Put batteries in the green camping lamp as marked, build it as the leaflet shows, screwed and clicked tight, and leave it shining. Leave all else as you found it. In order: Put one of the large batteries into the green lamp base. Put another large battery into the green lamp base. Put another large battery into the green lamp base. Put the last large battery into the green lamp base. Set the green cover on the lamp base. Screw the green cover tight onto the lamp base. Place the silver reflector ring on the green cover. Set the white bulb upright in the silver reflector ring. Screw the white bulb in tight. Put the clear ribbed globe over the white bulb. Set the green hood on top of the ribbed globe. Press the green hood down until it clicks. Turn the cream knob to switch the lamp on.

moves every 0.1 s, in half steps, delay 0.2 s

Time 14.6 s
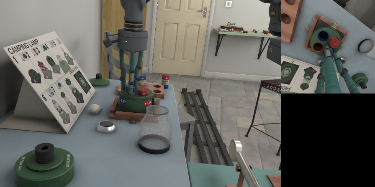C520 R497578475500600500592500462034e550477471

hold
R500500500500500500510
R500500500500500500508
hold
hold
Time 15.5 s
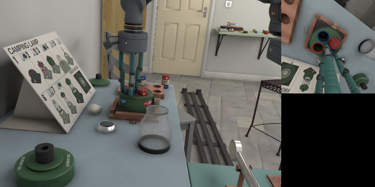C520 R497576475500600500592500462042e550476471

R507456551500490500500
R511464578501484498500
R516478594501478498500
R516490601498478499500
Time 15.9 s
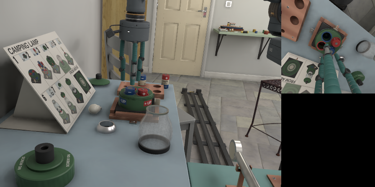C520 R499567483499600500595501468049e552469477

R516500601498478499500
R516508601500478500500e504506561
R516516601500478500500
R516526599501478498500
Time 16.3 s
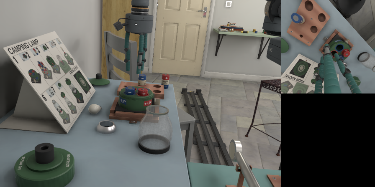C520 R503566508500600500599500487049e554467491

R517532597501478498500
R515532596502480501500
R512528588501482503500
R512524572500484500500
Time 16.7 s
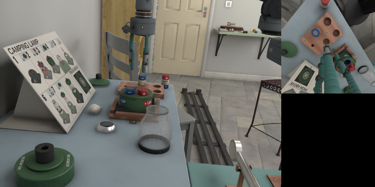C520 R506571527501600500600499501049e553472506

R509518552500488500500
R504512531502492501500
R502504517
R502500508
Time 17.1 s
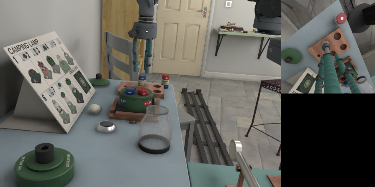C520 R508576541500600499599500512049e553475515

R501500503500500500500
hold
hold
R500500500
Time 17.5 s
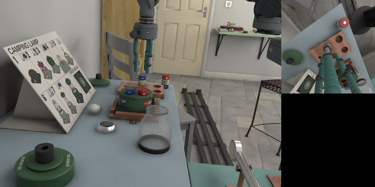C520 R508576542500600500599500513049e553475516

hold
R500508500
R500520500
R500528500
R499530502
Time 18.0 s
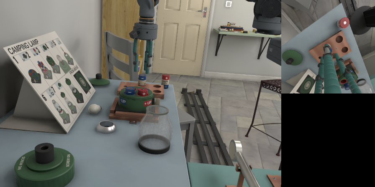C520 R508578542500600500599500513049e552476516

R499526502
R500518500
R498508499500500500477
R498504499
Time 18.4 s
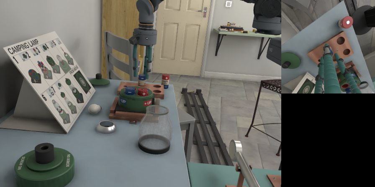C520 R508584543500600500599500513049e551480517

R500504500
hold
hold
hold
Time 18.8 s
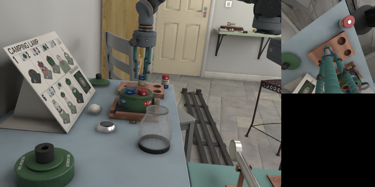C520 R508585543500600500599500513034e551481517

hold
hold
R500484500
R501466498
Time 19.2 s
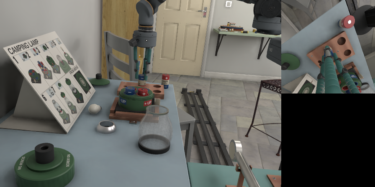C520 R508585543500600500599500513034e551481517

R501454489
R501450473
R500452448
R502454428
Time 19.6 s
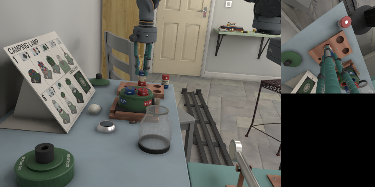C520 R508577541500600500599500513034e553474514

R502454415
R502456411
R503464409
R502472406e515478433
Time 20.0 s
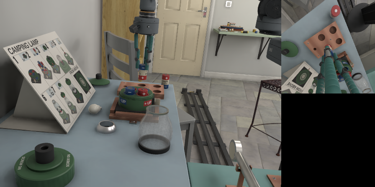C520 R508566522500600500599500513034e556465501

R501480403500500500500e514488431
R502488402e512486434
R502494406e508488441
R500500414e506496446
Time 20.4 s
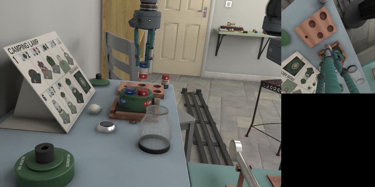C520 R509561504500600500599500513034e559460486

R501506435
R500510457
R501514480
R500514496
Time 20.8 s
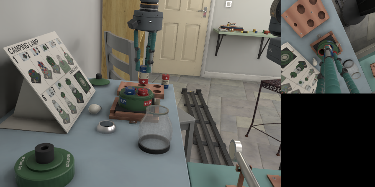C520 R509562486500600500599500513034e560460477

R500510500
R500504500
hold
hold
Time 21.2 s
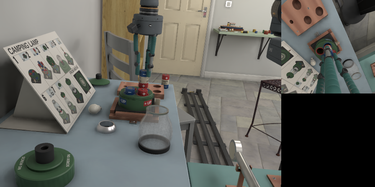C520 R509564486500600500599500513034e559461476

R501510503
R501522503
R502532501
R501536498
